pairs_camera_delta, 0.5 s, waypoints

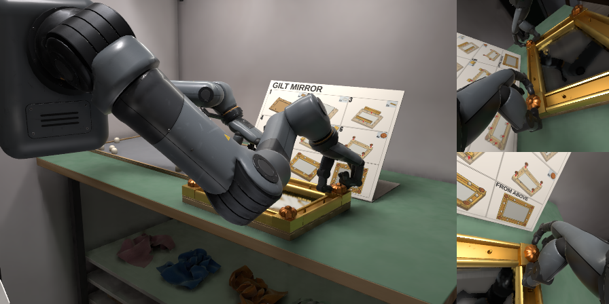R 261 94 1051, 0 97 25, 94 -8 32, 25, tips 18 18 107, 27 75 109, 6 43 73, -13 40 65. L 58 42 1236, 0 97 24, -90 -10 43, 17, tips 17 -24 108, 26 -69 109, 6 -45 63, -14 -42 57. Base. Camera 393, 1 -97 -25

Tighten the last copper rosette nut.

R: position x=+3 y=+0 z=+4 rotation rx=+0.9 ry=-58.1 rz=-14.6 grip=+1 thumb thumb_x=+0 thumb_y=+0 thumb_z=+0 index index_x=+0 index_y=+0 index_z=+0 middle middle_x=+0 middle_y=+0 middle_z=+1 ring ring_x=+0 ring_y=+0 ring_z=+1 | L: position x=+1 y=+0 z=+1 rotation rx=+0.0 ry=+0.6 rz=+0.2 grip=-15 thumb thumb_x=-2 thumb_y=-18 thumb_z=-7 index index_x=-1 index_y=+15 index_z=-7 middle middle_x=+0 middle_y=+0 middle_z=+0 ring ring_x=+0 ring_y=+0 ring_z=+0 | base forward=+0 left=+0 turn_left=+0.0
